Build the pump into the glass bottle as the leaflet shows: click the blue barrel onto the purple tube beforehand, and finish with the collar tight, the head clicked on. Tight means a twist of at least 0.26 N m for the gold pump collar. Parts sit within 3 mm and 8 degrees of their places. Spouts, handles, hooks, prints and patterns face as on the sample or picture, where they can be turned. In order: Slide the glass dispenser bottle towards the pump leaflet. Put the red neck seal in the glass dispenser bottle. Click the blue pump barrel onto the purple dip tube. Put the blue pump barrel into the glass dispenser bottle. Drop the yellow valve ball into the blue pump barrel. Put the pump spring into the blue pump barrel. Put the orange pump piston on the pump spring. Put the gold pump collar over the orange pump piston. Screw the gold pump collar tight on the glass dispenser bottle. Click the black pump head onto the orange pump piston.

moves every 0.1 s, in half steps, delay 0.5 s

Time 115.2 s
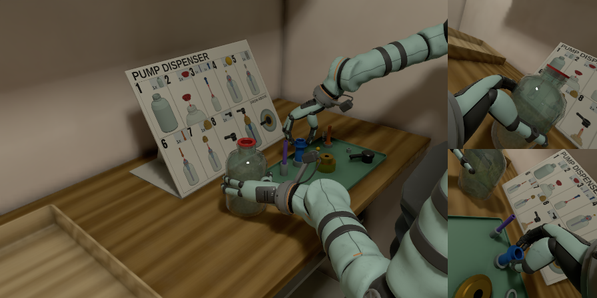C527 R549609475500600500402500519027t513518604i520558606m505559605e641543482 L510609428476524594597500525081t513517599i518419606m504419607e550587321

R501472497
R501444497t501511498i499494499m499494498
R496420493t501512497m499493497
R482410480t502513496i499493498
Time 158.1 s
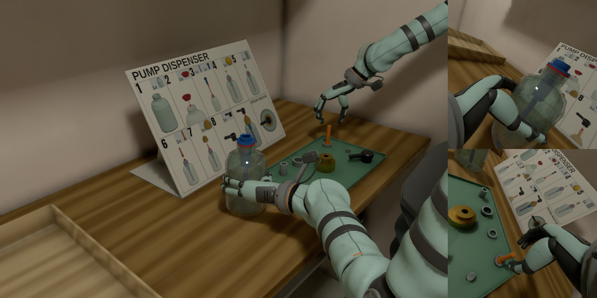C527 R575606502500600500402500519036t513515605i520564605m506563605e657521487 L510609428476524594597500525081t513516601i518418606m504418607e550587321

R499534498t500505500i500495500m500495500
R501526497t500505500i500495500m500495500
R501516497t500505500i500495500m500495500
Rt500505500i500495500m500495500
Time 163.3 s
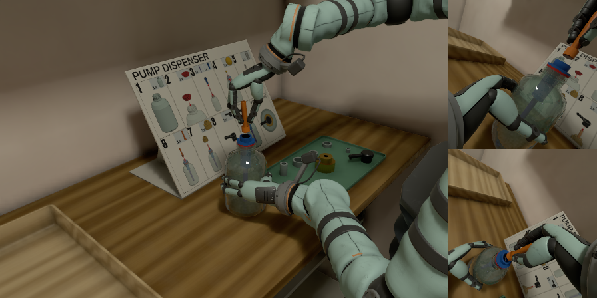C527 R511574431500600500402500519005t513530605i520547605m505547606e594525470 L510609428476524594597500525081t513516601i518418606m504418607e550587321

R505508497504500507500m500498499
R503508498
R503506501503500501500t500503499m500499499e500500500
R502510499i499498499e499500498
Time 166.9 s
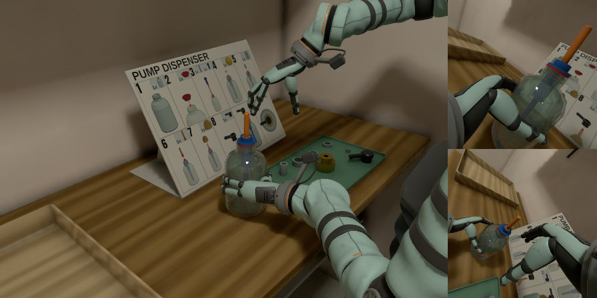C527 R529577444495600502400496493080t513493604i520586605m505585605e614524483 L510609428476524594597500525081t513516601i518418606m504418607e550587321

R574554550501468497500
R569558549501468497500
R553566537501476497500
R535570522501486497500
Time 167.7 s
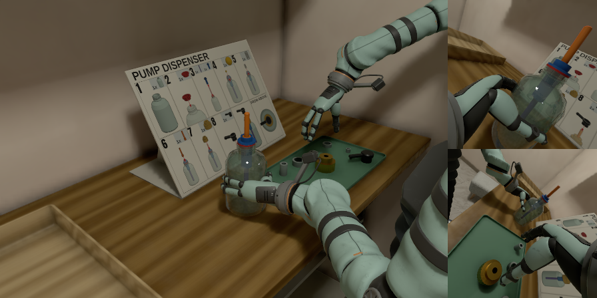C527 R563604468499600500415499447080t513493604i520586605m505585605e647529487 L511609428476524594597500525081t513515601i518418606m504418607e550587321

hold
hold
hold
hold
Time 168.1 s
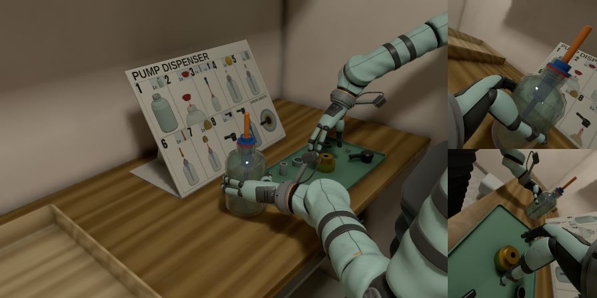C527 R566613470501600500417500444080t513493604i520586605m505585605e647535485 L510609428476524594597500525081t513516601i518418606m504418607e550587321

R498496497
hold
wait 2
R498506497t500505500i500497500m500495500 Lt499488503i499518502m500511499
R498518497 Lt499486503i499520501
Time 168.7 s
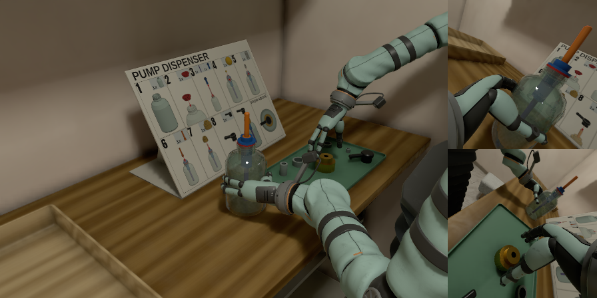C527 R566613470501600500417500444080t513493604i520586605m505585605e647535485 L511609428476524594597500525081t513516601i518418606m504418607e550587321

R499530498t500505500i500497500 Lm500512499
R497536499t500504500i500497500m500495500e489524492 Li499521502
R499530498t500505500i500496500m500495500e490518494
R501518497m500495500e494514494
R501508497t500505500i500497500m500495500e498508497
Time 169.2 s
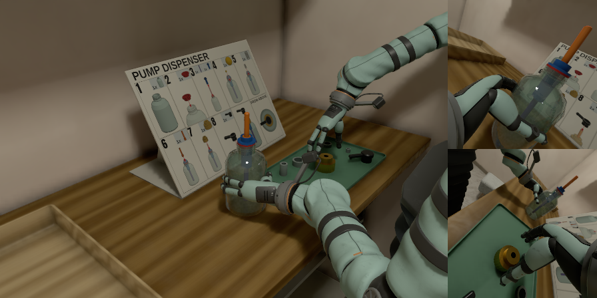C527 R565615469501600500417500444075t513496605i520584606m505583605e646536485 L511609428476524594597500525081t513514601i518418606m504418606e550587321

Rt500505500i500497500m500495500e497502499
Rt500505500i500497500m500495500
Rt500504500i500497500m500495500
Rt500504500i500497500m500495500
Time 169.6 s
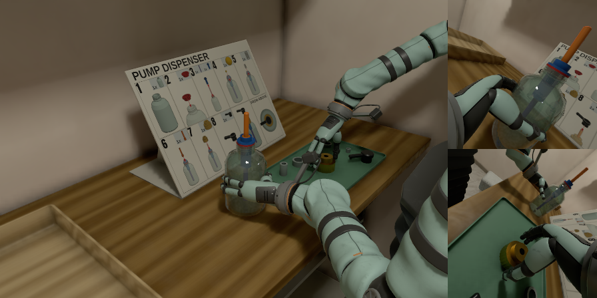C527 R565622469501600500417500444066t513500605i520580606m505578605e644540484 L510609428476524594597500525081t513513602i518417606m504418606e550587321

Rt500504500i500497500m500495500
Rt500504500i500497500m500495500
Rt500504500i500497500m500495500
Rt500499500i500497500m500500499
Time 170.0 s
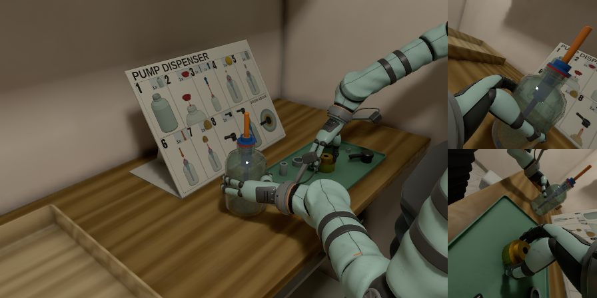C527 R565623469501600500417500444055t513506605i520576606m505571605e644541483 L510609428476524594597500525081t513514602i518418606m504419606e550587321

Ri500496500
Ri500496500m500501500
Ri500496500
Ri500495500
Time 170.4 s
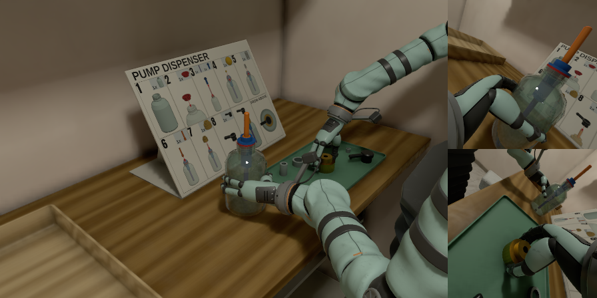C527 R565623469501600500417500444048t513509605i520573606m505567606e644541483 L510609428476524594597500525081t513514602i518418606m504419606e550587321

Ri500498500
R501494497t500511499i500496499m500495499
R501484497t501522497i499492499m500490498
R501470497t502529494i499487498m500487496
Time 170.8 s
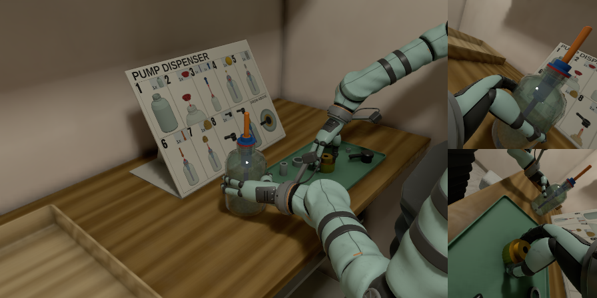C527 R565623469501600500417500444047t513508605i520568606m505568605e644541483 L510609428476524594597500525081t513514602i518418606m504419606e550587321

R498446497
R493426492t502528494i499484497m500485496
R482414485500496500500
R470410475500490500500t502528493
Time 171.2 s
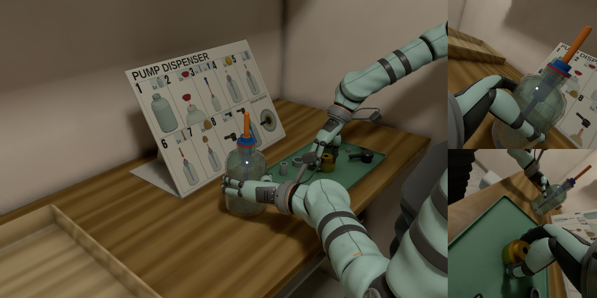C527 R565622469501600500417500444044t513509604i520567605m505566605e644540484 L510609428476524594597500525081t513514602i518418606m504419606e550587321

R454418464500484500500
R441430455498478501500e440474504
R436438451498476501500e428480499
R433440450500476500500
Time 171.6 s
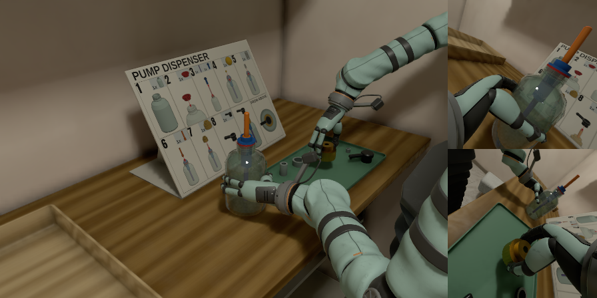C527 R564612469500600500417500444042t513511604i520567606m505566605e646534486 L510609428476524594597500525081t513514602i518418606m504419606e550587321

R432440449500476500500
R434440448500478500500
R435442449500478500500
R434442448500478500500
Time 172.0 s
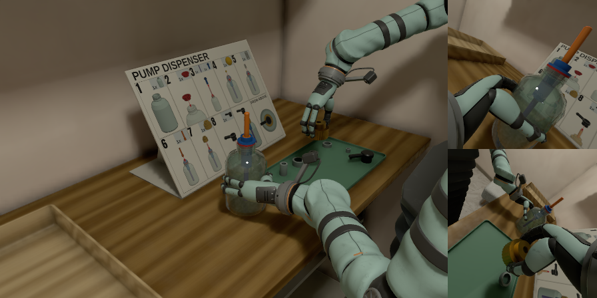C527 R553593461500600500426500433042t513511605i521566605m506565605e634525487 L510609428476524594597500525081t513514602i518418606m504419606e550587321

R434440448500478500500
R434440448501476502500
R435442449501476502500
R436446451500478500500
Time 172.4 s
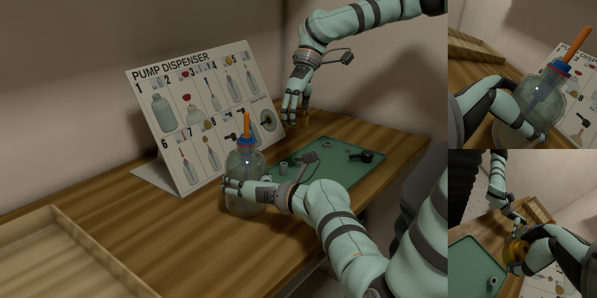C527 R538580450501600500440500420042t513511605i521566605m506565605e617521484 L510609428476524594597500525081t513514602i518418606m504419606e550587321

R447464459500482500500
R461484467501486502500
R478504480499492503500
R494516494t503528493i498485497
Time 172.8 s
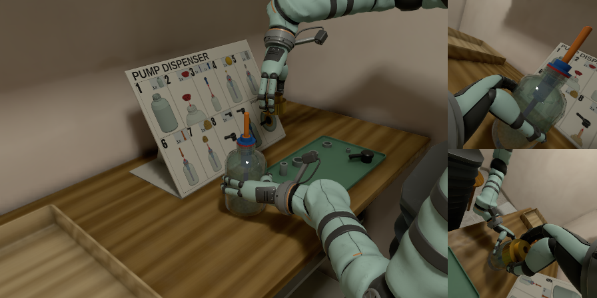C527 R522568438501600500455500411042t513511605i521566605m506565605e598517475 L510609428476524594597500525081t513514602i518418606m504419606e550587321

R502512499
Re497492499
hold
hold
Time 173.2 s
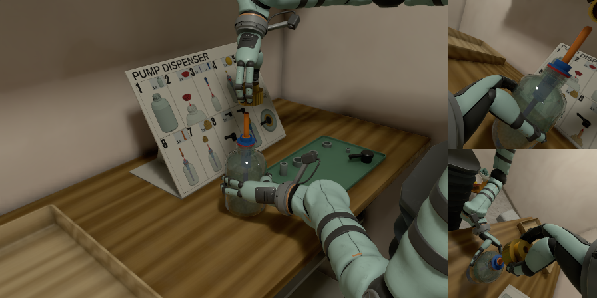C527 R511562430501600500467500405042t513511605i521566605m506565605e587516465 L510609428476524594597500525081t513514602i518418606m504419606e550587321

R502508499501500502500
R503520501502500503500
R504534500503500505500
R504542500503500505500
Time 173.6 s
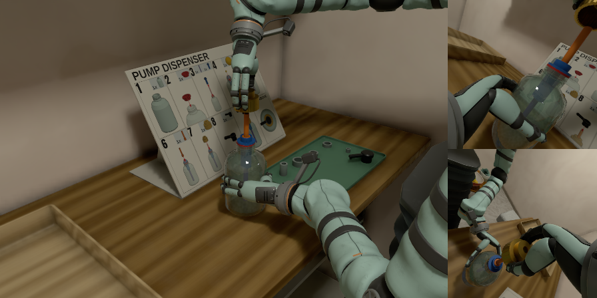C527 R511565430500600499468500405042t514511605i520566605m506565605e587516465 L510609428476524594597500525081t513514602i518418606m504419606e550587321

R502534499
R502522499
R502516499
R502514499
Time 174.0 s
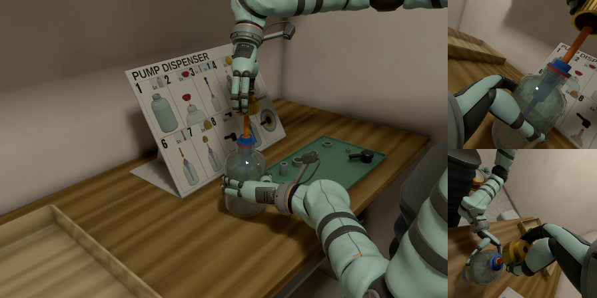C527 R511567430499600500468500405042t514511605i520566605m506565605e587517465 L510609428476524594597500525081t513514602i518418606m504419606e550587321

R503512501
R502508503
R502504503
R502500503
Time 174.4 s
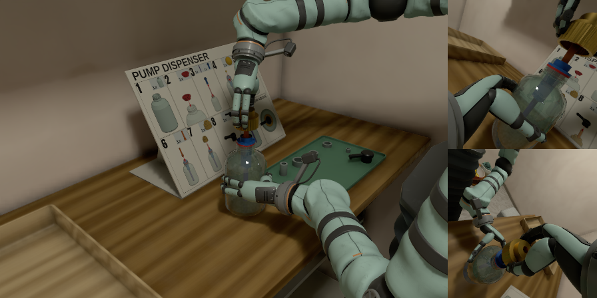C527 R511576430497600501468500405042t514511605i520566605m506565605e588523465 L510609428476524594597500525081t513514602i518418606m504419606e550587321

R502498503
hold
R503498501
hold
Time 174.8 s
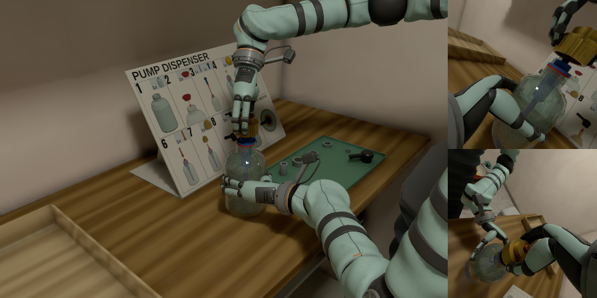C527 R511579431497600501468500405042t514511605i520566605m506565605e588525464 L510609428476524594597500525081t513514602i518418606m504419606e550587321

hold
hold
hold
hold
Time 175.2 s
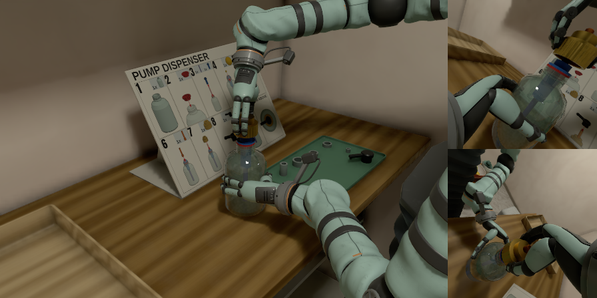C527 R511579431497600501468500405042t514511605i520566605m506565605e588525464 L510609428476524594597500525081t513514602i518418606m504419606e550587321

R504498500
hold
hold
R502496499
hold
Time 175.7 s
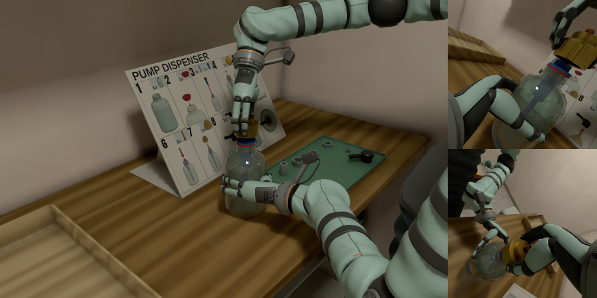C527 R511579432497600501468500405042t514511605i520566605m506565605e588525464 L510609428476524594597500525081t513514602i518418606m504419606e550587321

hold
R503500496500496500500
R503502496499490498500
R502506495499482498500
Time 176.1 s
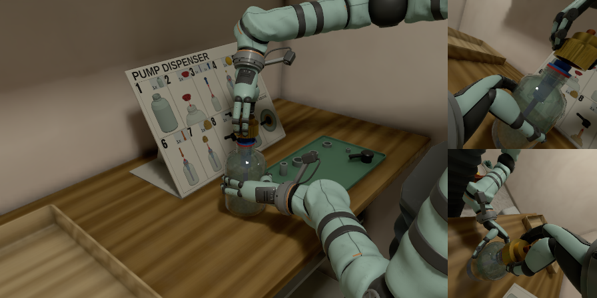C527 R511579432497600502468500405042t514511605i520566605m506565605e588525465 L510609428476524594597500525081t513514602i518418606m504419606e550587321

R501512493500476500500
R502516495500478500500
R503516496502480499500
R503514498502484499500
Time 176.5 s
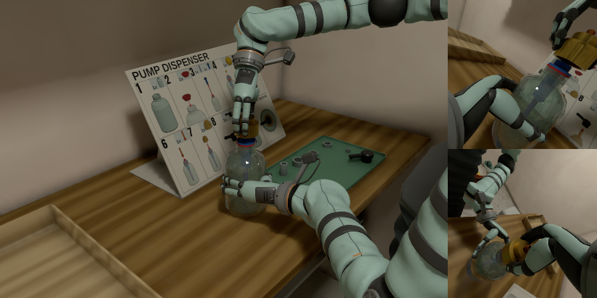C527 R511580432497600501469500405042t514511605i520566605m506565605e588525464 L510609428476524594597500525081t513514602i518418606m504419606e550587321

R502510499500488500500
R503504501
hold
hold
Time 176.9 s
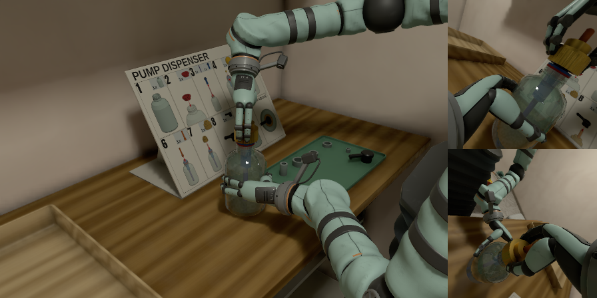C527 R511583431498600500486500401042t514511605i520566605m506565605e583528458 L510609428476524594597500525081t513514602i518418606m504419606e550587321

Rt501522496i499488498m500490497
R503500501t500507499i500496499m500496499
Rt500499500i500501500m500501500
R504498500t500499500i500501500m500501500
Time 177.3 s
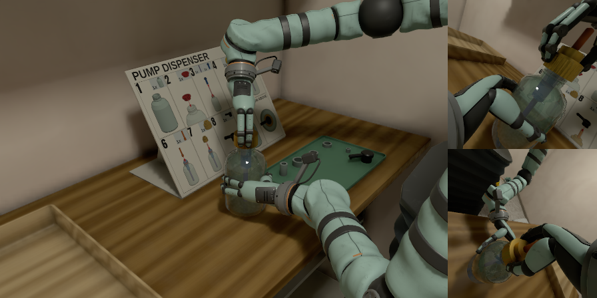C527 R511585430498600500493500400042t514511604i520566605m505565605e581529455 L510609428476524594597500525081t513514601i518418606m504419606e550587321

Rt500498500i500502500m500502500
R503498501t500498500i500502500m500502500
Rt500495500i500506500m500505500
Rt499496500m500506500
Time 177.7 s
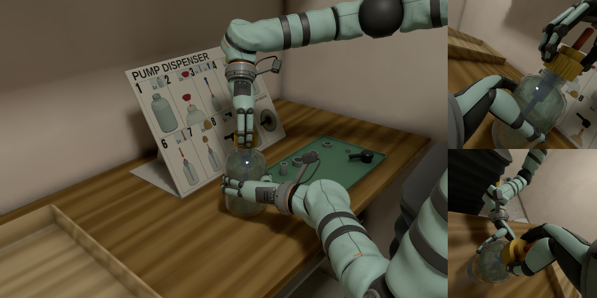C527 R511585431498600500493500400043t514510604i520567605m505566605e581529455 L510609428476524594597500525081t513514601i518418606m504419606e550587321

Rt499498500i500503500
R503494498t499500500m500502500
R503484498i500499500
R502472499t500501500
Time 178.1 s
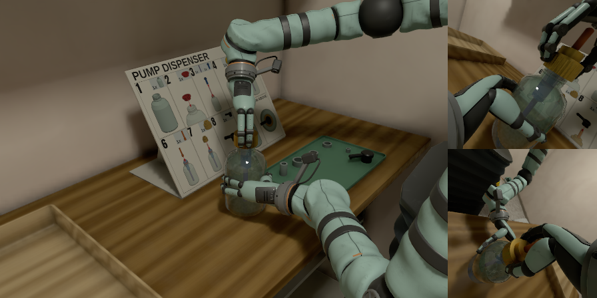C527 R511585431498600500493500400049t514508604i520569605m505568605e582529455 L510609428476524594597500525081t513514601i518418606m504419606e550587321

R502452499499500498500t500501500
R502434499
R503430496501500497500
R503434489
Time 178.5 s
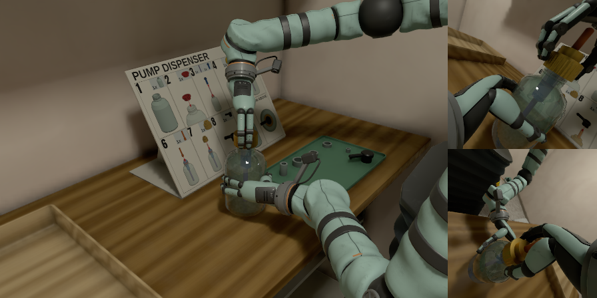C527 R511585431498600500493500400056t513505604i520573605m505573605e582528456 L510609428476524594597500525081t513514601i518418606m504419606e550587321

R504458475
R504486461
R501500465
R502504478
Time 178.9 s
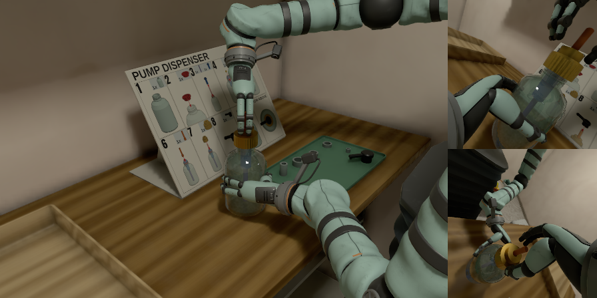C527 R511573431499600500493500400055t513505604i520573605m505573605e582522458 L510609428476524594597500525081t513514601i518418606m504419606e550587321

hold
R503500496
hold
hold
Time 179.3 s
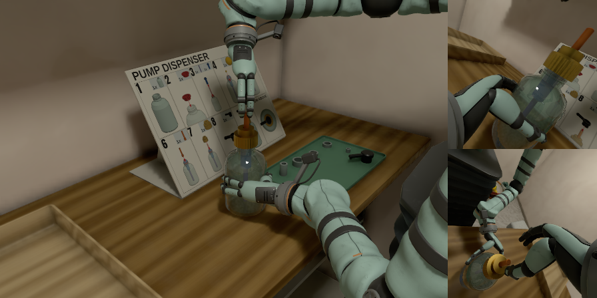C527 R511567425500600501493501400055t513506604i520573605m505573605e581520458 L510609428476524594597500525081t513514601i518418606m504419606e550587321

R503502498
R502506499
R502508499
R502508499
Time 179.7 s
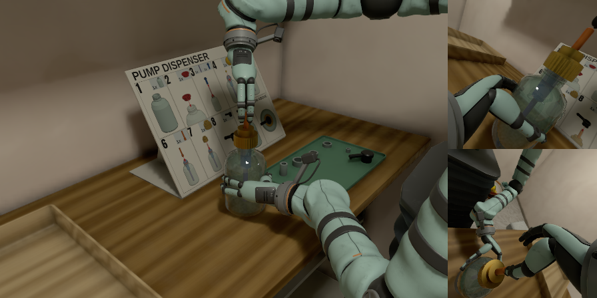C527 R511568423500600501493500400055t513506604i520573605m505573605e581520457 L510609428476524594597500525081t513514601i518418606m504419606e550587321

R503508501
R503508501
R503508501
R503508501
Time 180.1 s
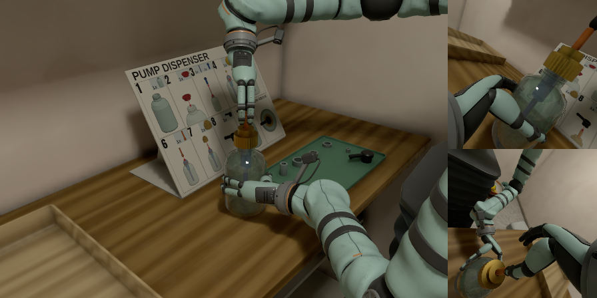C527 R511569423500600500493500400055t513506604i520573605m505573605e581521457 L510609428476524594597500525081t513514601i518418606m504419606e550587321

hold
hold
R501506502497500499500
Rt501501501
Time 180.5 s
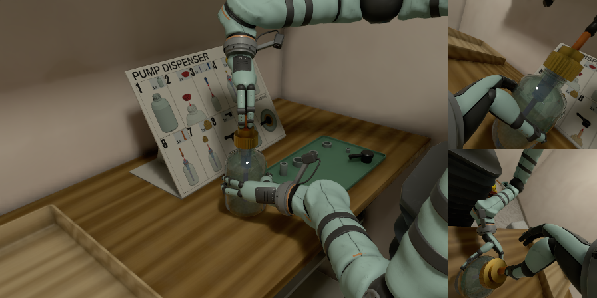C527 R511571423500600501493501400055t513506604i520573605m505573605e581522456 L510609428476524594597500525081t513514601i518418606m504419606e550587321

R503506501
Rt501499501i500502500m500501500
R503510501
Rt502498500
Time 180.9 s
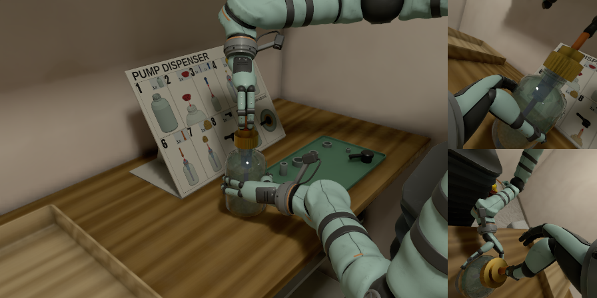C527 R511571423500600501493501400055t512506604i520573605m505573605e581522456 L510609428476524594597500525081t513514601i518418606m504419606e550587321

R504502503m500501500
R503492505
R502488520
R504490532
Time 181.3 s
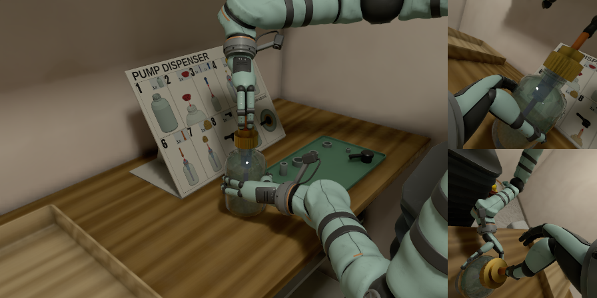C527 R511571423500600501493501400055t512506605i520573605m505573605e581522456 L510609428476524594597500525081t512514601i518418606m504419606e550587321

R506510531
R505530525t499500500
R503540514
R502542503
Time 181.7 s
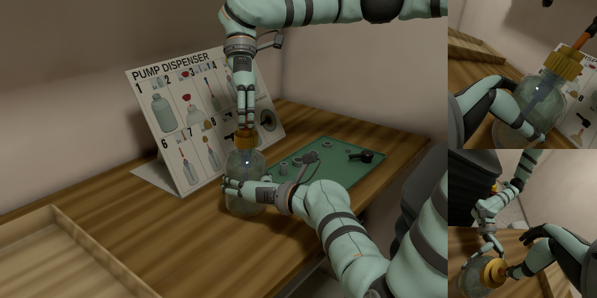C527 R511570424500600501493501400057t513504605i520575605m505574605e581522457 L510609428476524594597500525081t513514601i518418606m504419606e550587321

R502536499
R502528499
R502520499
R503516498
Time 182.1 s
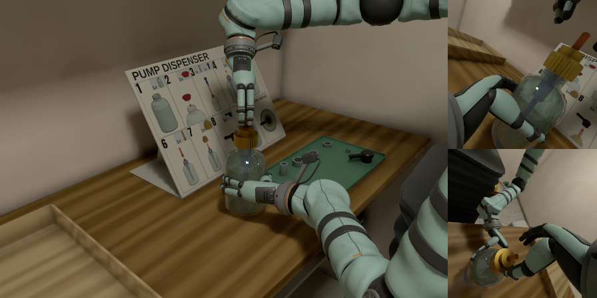C527 R511575430500600500493500400058t513504605i520575605m505574605e582525457 L510609428476524594597500525081t513514601i518418606m504419606e550587321

R503508498
hold
hold
R503496498500502500500t500502500i500497500m500497500
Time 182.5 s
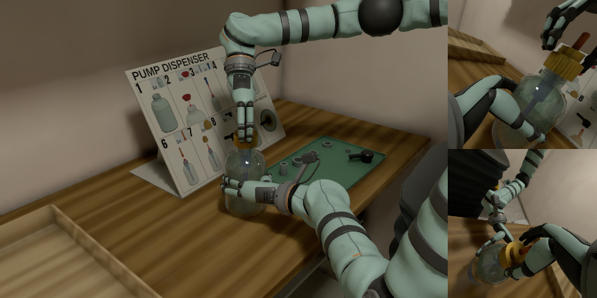C527 R511582431500600500493500400058t513504605i520575605m505574605e581528455 L510609428476524594597500525081t513514601i518418606m504419606e550587321

R503496496500504500500t500505500i500495500m500495500
R501498497500504500500i500495500m500495500
R502498499500504500500t500504500i500495500m500495500
R503496498500504500500t499500500i500495500m500495500
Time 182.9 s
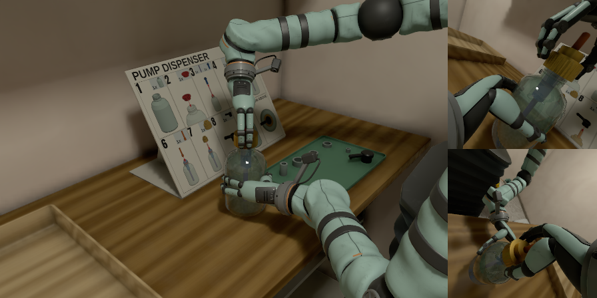C527 R511585430500600500493500400058t513504605i520575605m505574605e581530454 L510609428476524594597500525081t513514601i518418606m504419606e550587321

R503496498500508500500t500499500i500495500m500495500
R502496499500532500500i500495500m500495500
R501498502501558502500i500495500m500495500
R502498503501582502500t501502500i499500500m500499500e554490564
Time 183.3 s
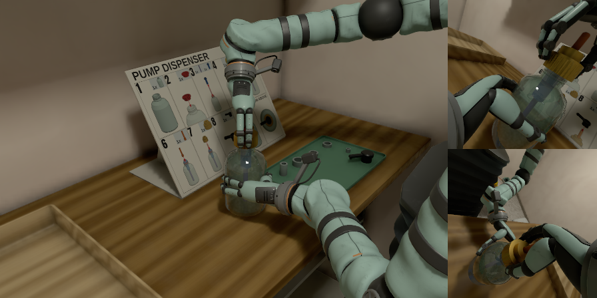C527 R511585430501600500490500401049t513508605i520569605m505569605e582530455 L510609428476524594597500525081t513514601i518418606m504419606e550587321

R502498503500598500500t501511500i499496500m500496499
R504498503500598500500t501521498i499492499m500492498
R503498501498592501500t502526496i499487498m499489497
R503498498498588501500m499488496e504460511
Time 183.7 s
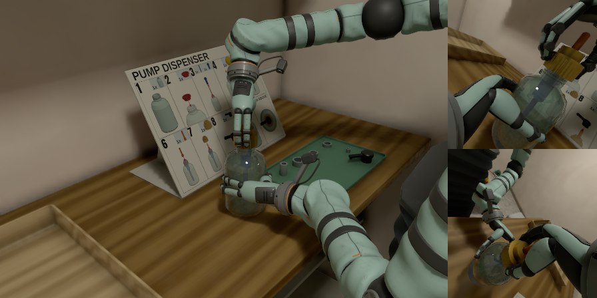C527 R511585430501600500472500404046t512506605i521565605m505565605e584530458 L510609428476524594597500525081t513514601i518418606m504419606e550587321

R503498498500588500500t502526495i498485497m499486496e500500500
R502498499500592500500t502525495m500486496
R500498500501600502500
R503498501501606502500
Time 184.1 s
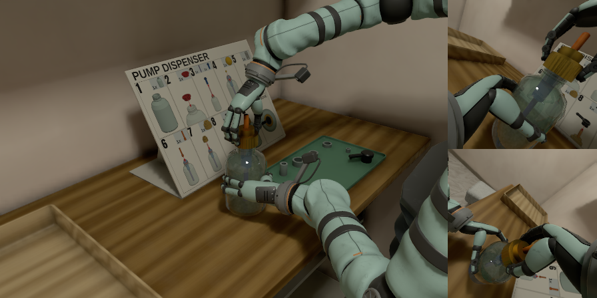C527 R511585431501600500412501453043t512509605i520565606m505564605e594521471 L510609428476524594597500525081t513514601i518418606m504419606e550587321

R503498501500608500500
R502498499502608499500e441496435
R503498498503608498500
R503498498503602498500e444486421
